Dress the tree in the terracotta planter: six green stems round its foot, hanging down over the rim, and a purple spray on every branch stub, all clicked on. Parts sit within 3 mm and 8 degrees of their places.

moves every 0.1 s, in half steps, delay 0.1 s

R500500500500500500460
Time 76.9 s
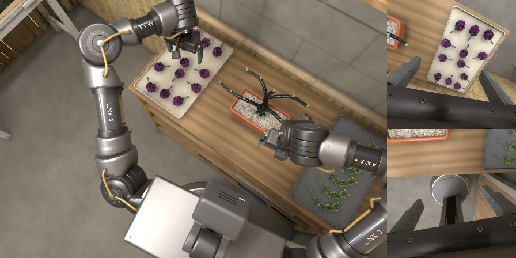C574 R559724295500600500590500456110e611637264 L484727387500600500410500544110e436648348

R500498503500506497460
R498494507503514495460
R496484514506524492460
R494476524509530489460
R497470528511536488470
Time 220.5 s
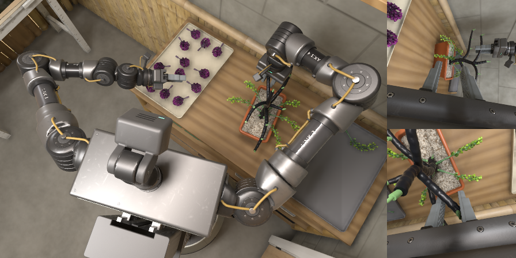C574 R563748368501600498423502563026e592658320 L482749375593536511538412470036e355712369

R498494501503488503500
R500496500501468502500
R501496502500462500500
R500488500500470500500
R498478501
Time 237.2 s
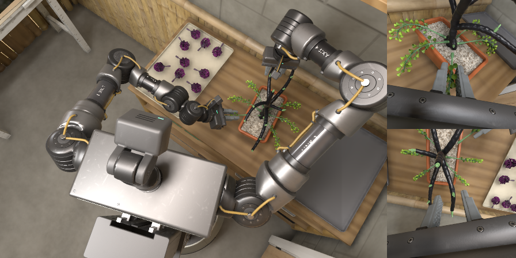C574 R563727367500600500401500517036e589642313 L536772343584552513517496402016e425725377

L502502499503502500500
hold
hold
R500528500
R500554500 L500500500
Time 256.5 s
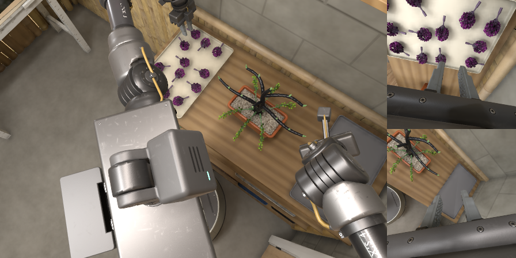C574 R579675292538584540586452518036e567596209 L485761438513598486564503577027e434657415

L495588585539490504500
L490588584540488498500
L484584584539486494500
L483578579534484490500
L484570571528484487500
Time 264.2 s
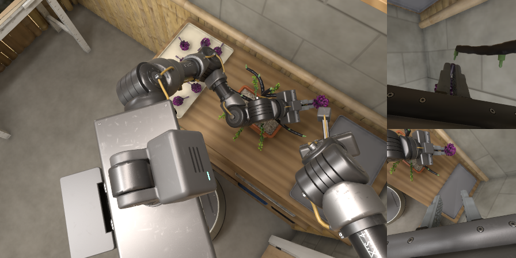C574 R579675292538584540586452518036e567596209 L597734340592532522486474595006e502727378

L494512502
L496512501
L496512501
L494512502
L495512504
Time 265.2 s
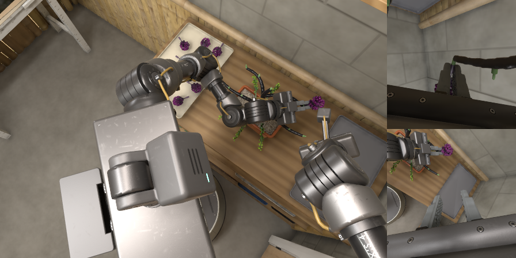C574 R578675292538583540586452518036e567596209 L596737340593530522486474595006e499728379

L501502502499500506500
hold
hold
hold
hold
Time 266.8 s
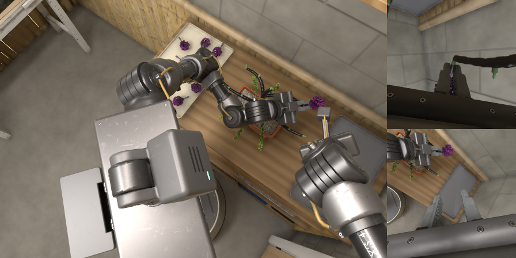C574 R579675292538584540586452518036e567596209 L596737340592532523486473595015e500728377

hold
hold
L483494496e488512492
L457484489e467540467
L428480482500508497500e430556462
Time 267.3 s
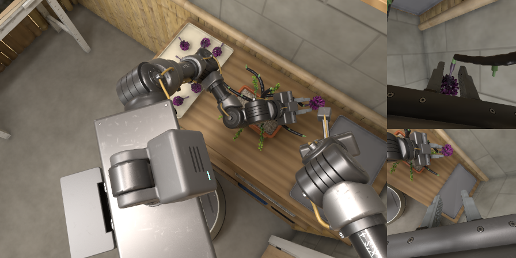C574 R579675292538584540586452518036e567596209 L594736340592532522486473595027e500729377

L411482478504518492500e394548492
L407486482508528488500
L407492489511534485500
L412498498514538488500
L416502505515538490500
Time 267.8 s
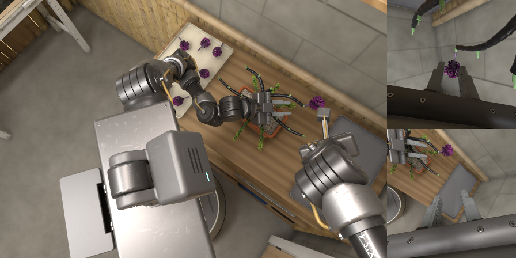C574 R578675292538583540586452518036e567596209 L576733336596526509499470595027e479734381

L419504513519538495500
L420508523523536496500
L423510533526536499500
L427514543527534501500
L433516551528532505500
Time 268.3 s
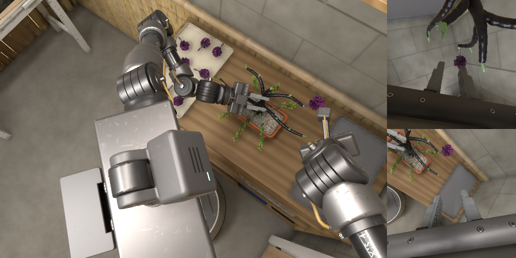C574 R579675292538584540586452518036e567596209 L557734340596522485524454586027e459710405

L438518557529530507500
L444520560530528508500
L449522564533524509500
L453522568535522510500
L455524571535522510500
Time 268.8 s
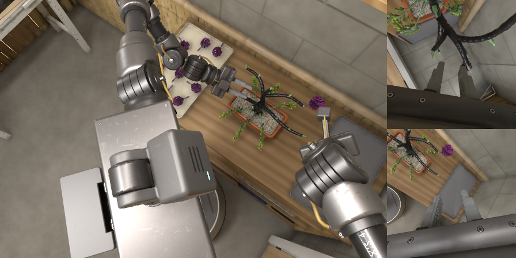C574 R579675292538584540586452518036e567596209 L541739355588535469547436561027e446681415

L459526576534522513500
L463530578534520513500
L466530581536518515500
L469532581536516515500
L471532581537516516500
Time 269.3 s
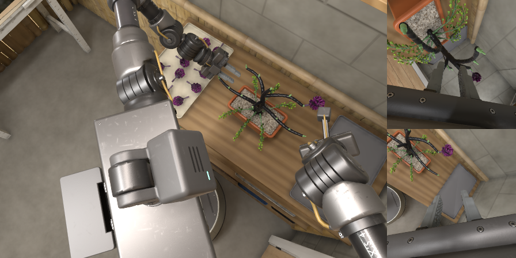C574 R579675292538584540586452518036e567596209 L532745374578553467562428532027e439664416

L474536581537516516500
L477536585535514517500
L480540585535514517500
L481540584535514517500
L483542582534514519500
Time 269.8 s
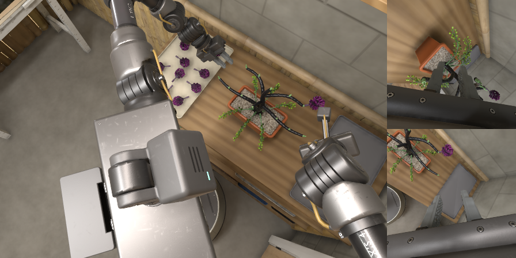C574 R579675292538584540586452518036e567596209 L526754394566571476573432503027e438658416

L484542584535512520500
L487544584535512520500
L490546584535512520500
L491550583535512520500
L493552582535512523500
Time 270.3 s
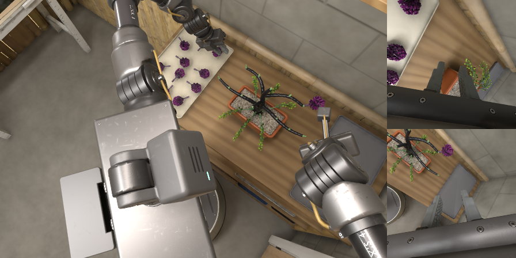C574 R579675292538584540586452518036e567596209 L523765414552585492582448477027e440662416

L494556580535512523500
L496558579533512524500
L497562578533512524500e544556500
L499566574531510524500e550558497
L502570568529510522500e556558495
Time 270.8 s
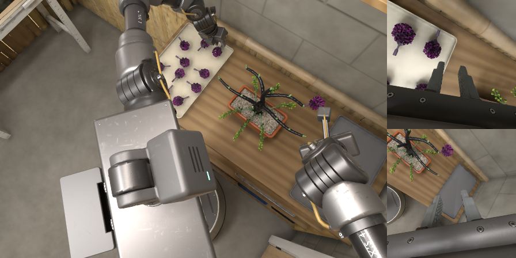C574 R579675292538584540586452518036e567596209 L522779433535593512586473457027e448673417

L505570559525510521500
L507564546520508517500
L506548529513504513500
L503526513
hold
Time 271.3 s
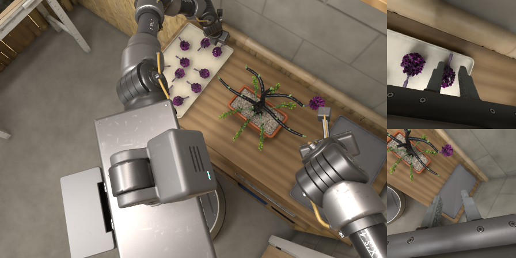C574 R579675292538584539586452518036e567596209 L523793445523594525585493448027e460686415

hold
hold
hold
L500500500
L501510502500502500500
L505530506501506502500
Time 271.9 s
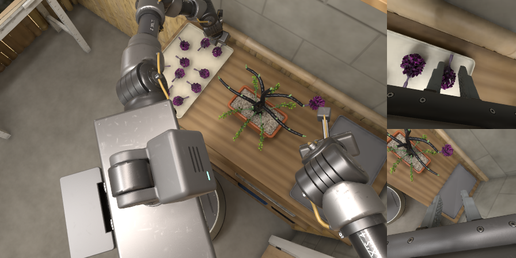C574 R579675292538584540586452518036e567596209 L523794445523594526585494449027e461687415

L506542508503508503500
L508542509503506503500
L505536509501504502500
L505530506
L502522506
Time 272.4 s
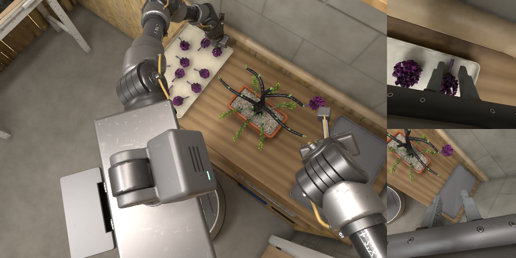C574 R579675292538584540586452518036e567596209 L524802447522594526583495445027e466694413

L504518505
L504512505
hold
hold
hold
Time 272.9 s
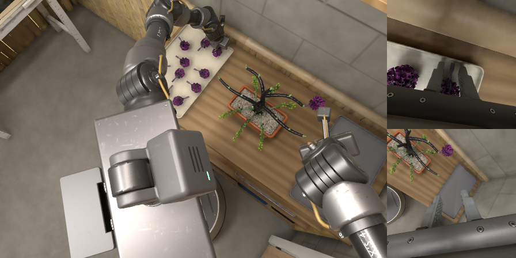C574 R579675292538584540586452518036e567596209 L525806448523594526583495444027e469697411

L500498500500500500473
hold
hold
hold
hold
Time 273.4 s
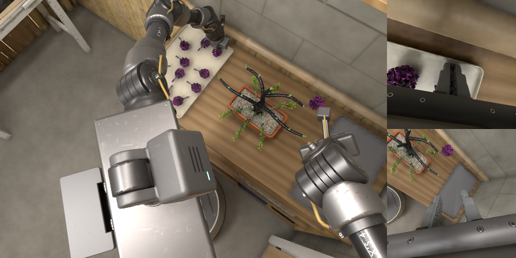C574 R579675292538584540586452518036e567596209 L525806448522594526583495444007e469697411

hold
L499486498
L499462498
L505436493498494494500
L512420480491486489500
L521414469486476483500
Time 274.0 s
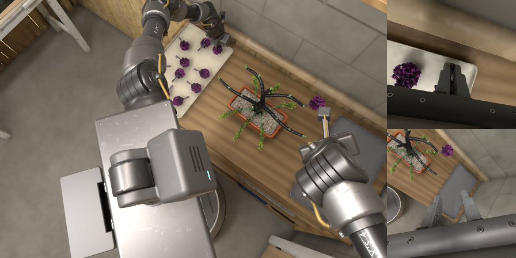C574 R579675292538584539586452518036e567596209 L525800448523594526584494445007e466693413

L528414461481472480500
L533422459479470478500
L536426459478470477500
L538434458476470478500
L538436458476472478500
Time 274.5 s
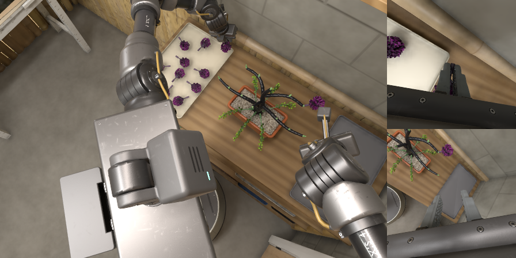C574 R579675292538584540586452518036e567596209 L532781439533592519591474467007e458682416

L541438458476472478500
L542438457478472477500
L542442457478470477500
L542444457478470477500
L543446458476472478500
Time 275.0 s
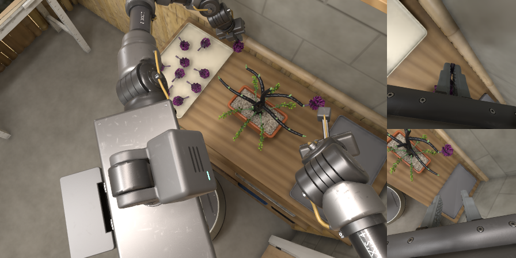C574 R579675292538584540586452518036e567596209 L542764428548587511588452499007e454676417

L543448458476472478500
L545450457476472478500
L545450454475472476500
L545452454478472477500
L542454454478472477500
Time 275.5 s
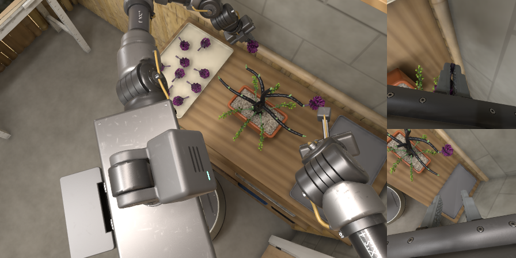C574 R579675292538584540586452518036e567596209 L553752418561579508574440530007e452674417

L544456453476472478500
L545456454476470478500
L545458454476470478500
L544460453476470478500
L541462453478472480500e523514499
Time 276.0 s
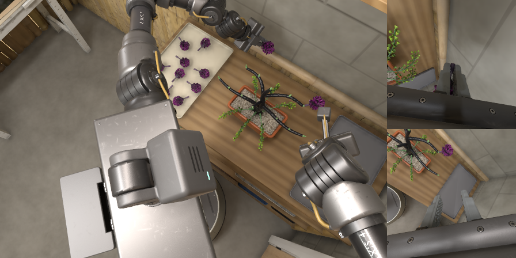C574 R579675292538584540586452518036e567596209 L564742407572568511552436557007e454676417

L540462451478472480500
L540464451478470480500
L540468448478470480500
L540468448478470480500
L537470448478470480500
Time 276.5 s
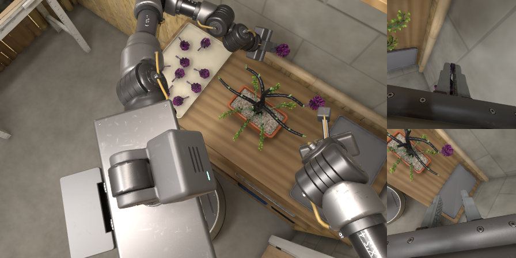C574 R579675292538584540586452518036e567596209 L573733395580558517525443578007e461681416

L534472448478468480500
L532476445477468482500
L531478443477468482500
L529480442477468482500
L525484440477468482500
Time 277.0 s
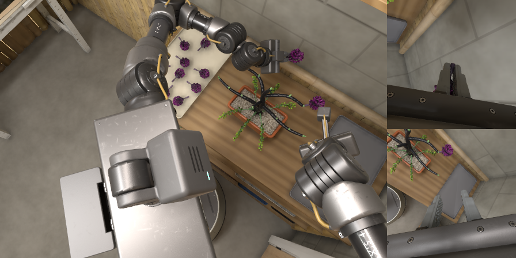C574 R578675292538584540586452518036e567596209 L580728384582550527497456590007e473693412

L523484437479468484500
L519490435477468485500e569598427
L512494433477466488500e566602416
L504500434477466488500e563580419
L499506433478468490500e561550433
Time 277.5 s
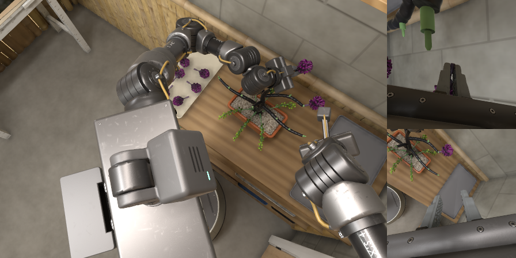C574 R579675292538584539586452518036e567596209 L586725367578546541465478591007e489712399

L496508439482472491500e556534443
L491516445483476496500e543532448
L488522455487480497500e531524459
L486528465490486498500
L488524479494490499500
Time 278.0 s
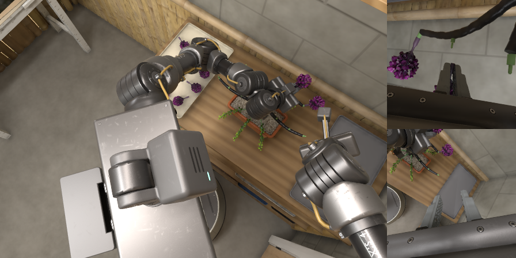C574 R579675292538584540586452518036e567596209 L584728355572548550447492584007e500721385

L492514491
hold
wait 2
L500502500
L499506498
L497510497499500498500
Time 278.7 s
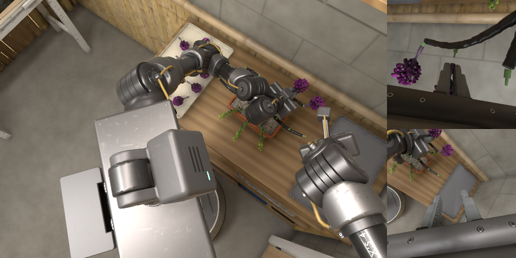C574 R579675292538584540586452518036e567596209 L583731352570550552443494582007e502723383

L496512498
L497512500
L497514500
L499514498
L499512498
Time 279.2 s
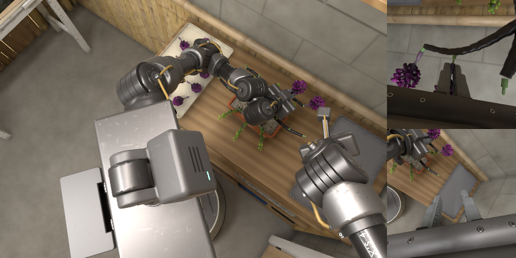C574 R579675292538584540586452518036e567596209 L582734351570549552443495582007e502722384

L496512498
L496512498
L496516498
L496522498
L495524497
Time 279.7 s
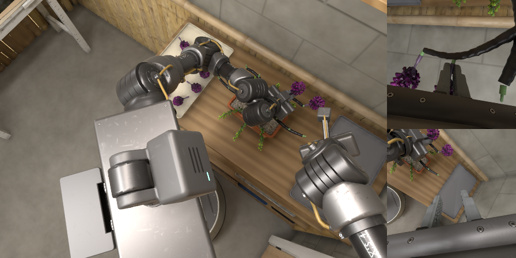C574 R579675292538584540586452518036e567596209 L582735351571548552443495582007e502720385

L500500500498500501500
L500500500498502504500
hold
hold
hold
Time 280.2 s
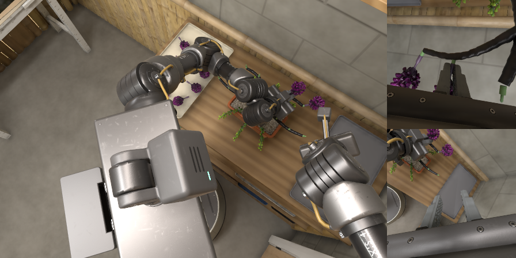C574 R579675292538584540586452518036e567596209 L582735351571549552443495582007e502721385

hold
L499498498500500503500
L499496498
hold
hold
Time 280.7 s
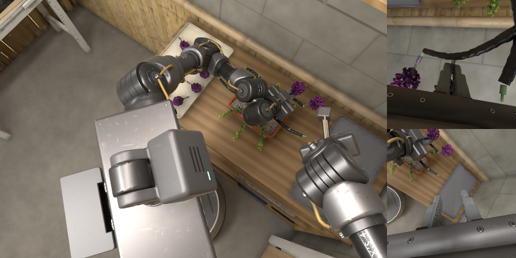C574 R579675292538584540586452518036e567596209 L582735351570549552444494582007e502721384

hold
L499498498
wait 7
L499500498500500500520
hold
hold
hold
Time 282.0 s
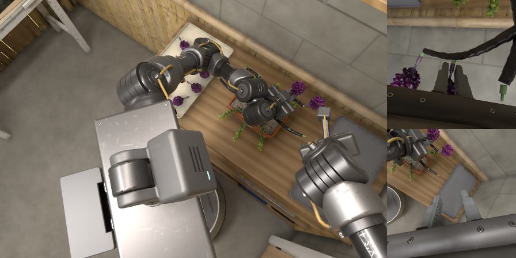C574 R579675292538584540586452518036e567596209 L582735351570549552444494582020e502721384

L500500500
hold
L495496497
L475480482
L455466475
L447466508497506497500
